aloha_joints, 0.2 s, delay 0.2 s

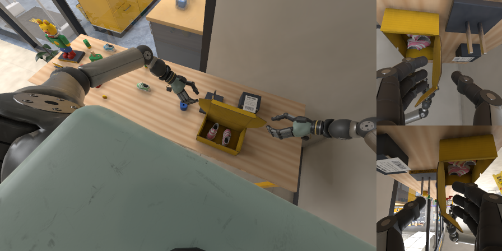R joints 57 49 -76 73 -53 30 -71, 569 -192 212, 4 76 -64, -100 0 -7, 43, tips 0 -31 145, 23 29 147, 0 30 146, -23 29 147. L joints 34 54 -47 85 -57 17 -69, 537 218 214, 16 -75 -65, 99 16 6, 38, tips 0 29 145, 23 -27 146, 0 -27 146, -23 -27 147. Torso joints 905. Base. Camera 109 29 849, 37 20 -91, 47 -88 0
[0.590, 0.951, -0.822, 1.485, -1.001, 0.291, -1.202, 0.30, 0.000, 0.029, 0.145, 0.023, -0.027, 0.146, 0.000, -0.027, 0.146, -0.023, -0.027, 0.147, 0.990, 0.855, -1.332, 1.270, -0.916, 0.523, -1.237, 0.34, 0.000, -0.031, 0.145, 0.023, 0.029, 0.147, 0.000, 0.030, 0.146, -0.023, 0.029, 0.147, 0.905, 0.000, 0.000, 0.000]

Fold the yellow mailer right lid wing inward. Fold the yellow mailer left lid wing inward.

[0.583, 0.891, -0.848, 1.445, -0.958, 0.255, -1.234, 0.22, 0.000, 0.022, 0.145, 0.023, -0.020, 0.146, 0.000, -0.021, 0.146, -0.023, -0.019, 0.147, 0.959, 0.808, -1.335, 1.249, -0.868, 0.491, -1.243, 0.25, 0.000, -0.025, 0.145, 0.023, 0.020, 0.147, 0.000, 0.024, 0.146, -0.023, 0.022, 0.147, 0.905, 0.000, 0.000, 0.000]
